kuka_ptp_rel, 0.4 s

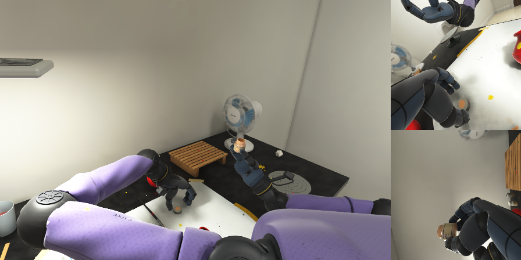R joints 87 -3 -90 83 91 46 100, 526 202 994, -27 53 80, 89 46 -1, 23, tips 14 16 106, 26 54 108, 7 54 108. L joints -33 97 45 111 114 -51 -38, 514 371 785, 0 0 -100, -57 82 0, 46, tips 17 -10 105, 26 -71 106, 7 -71 106. Torso joints 130. Camera -95 322 1307, 92 2 -39, 4 -100 6

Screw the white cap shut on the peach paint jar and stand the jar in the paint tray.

R: PTP_REL {A1 -0.05, A2 -0.01, A3 -0.06, A4 -0.06, A5 -0.07, A6 0.06, A7 0.08}
R: GRIP(7.7)
L: PTP_REL {A1 -1.05, A2 0.38, A3 -0.80, A4 -0.64, A5 0.33, A6 1.49, A7 -1.26}
